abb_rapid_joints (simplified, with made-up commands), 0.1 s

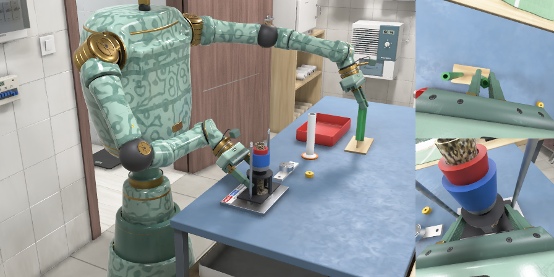R joints 42 21 -84 107 16 -102 117, 459 -43 67, 83 0 -56, 0 -100 1, 85. L joints 81 54 -84 57 101 -63 22, 634 485 175, 48 0 -88, 0 -100 1, 17. Torso joints 421. Base. Camera 1056 -1315 753, -48 80 -37, 86 51 -2
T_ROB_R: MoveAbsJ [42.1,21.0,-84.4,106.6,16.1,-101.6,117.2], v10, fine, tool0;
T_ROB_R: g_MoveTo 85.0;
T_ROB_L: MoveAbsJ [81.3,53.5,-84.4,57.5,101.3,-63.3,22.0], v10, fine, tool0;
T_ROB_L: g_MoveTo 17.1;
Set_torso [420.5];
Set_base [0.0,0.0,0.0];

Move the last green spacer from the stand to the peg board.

T_ROB_R: MoveAbsJ [42.9,20.9,-84.9,103.8,14.7,-98.0,117.1], v150, fine, tool0;
T_ROB_L: MoveAbsJ [81.4,53.5,-84.4,57.5,101.3,-63.3,22.0], v10, fine, tool0;
T_ROB_L: g_MoveTo 0.1;
Set_base [0.1,0.0,0.0];
